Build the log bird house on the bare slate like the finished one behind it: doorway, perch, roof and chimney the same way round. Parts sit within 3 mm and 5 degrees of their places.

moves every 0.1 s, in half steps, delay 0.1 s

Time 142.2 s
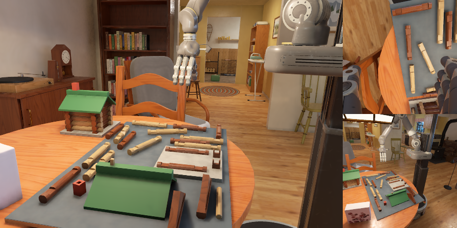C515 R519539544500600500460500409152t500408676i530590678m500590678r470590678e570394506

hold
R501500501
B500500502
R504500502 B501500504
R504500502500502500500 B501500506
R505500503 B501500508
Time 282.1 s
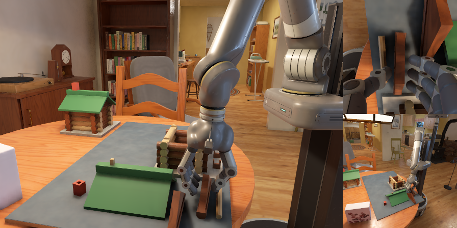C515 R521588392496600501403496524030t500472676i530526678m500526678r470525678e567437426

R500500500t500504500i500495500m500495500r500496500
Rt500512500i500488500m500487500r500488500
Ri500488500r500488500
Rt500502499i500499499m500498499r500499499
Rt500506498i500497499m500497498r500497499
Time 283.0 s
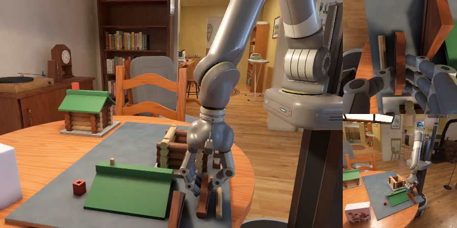C515 R521588392496600501403496524012t500482675i530516678m500516678r470516678e567437426

hold
hold
R500486500
R500468500
R500442503
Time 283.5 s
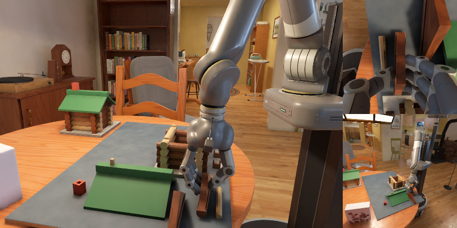C515 R521585392496600501403496524011t500482675i530516678m500516678r470516678e568436427

R498416507
R497398521
R496392538500504500500
R495408561501514499500
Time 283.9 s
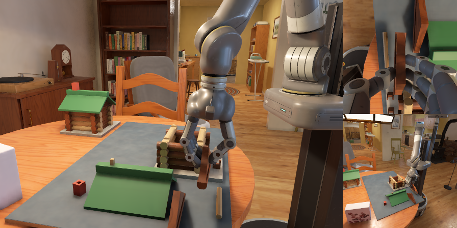C515 R521566395496600500403496524011t500482675i530516678m500516678r470516678e577428435

R492430579501528499500
R490458591500548497500
R488478598500566497500
R490494594501576499500
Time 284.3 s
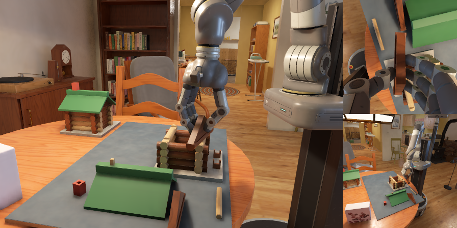C515 R519553413497600501414497551011t500482675i530516678m500516678r470516678e588421447

R492502587503576500500
R492506585501576499500
R491508583500576500500
R490510586501574499500
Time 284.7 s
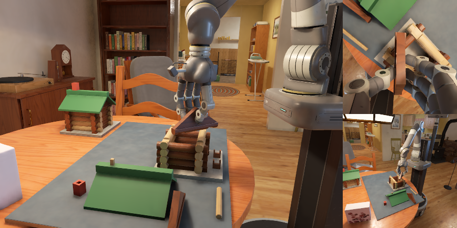C515 R517553430498600502451497587011t500482675i530516678m500516678r470516678e590420452

R490508589501572499500
R490508586501562501500
R492508579501548501500
R496510559501532499500
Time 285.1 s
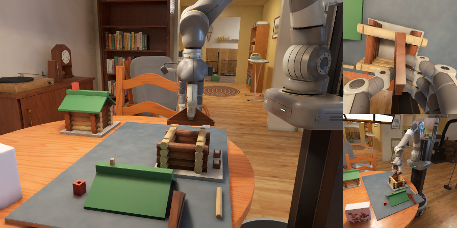C515 R515555452500600503508497600011t500482675i530516678m500516678r470516678e589420455

R495512539501518499500
R496512520
R500512506
hold
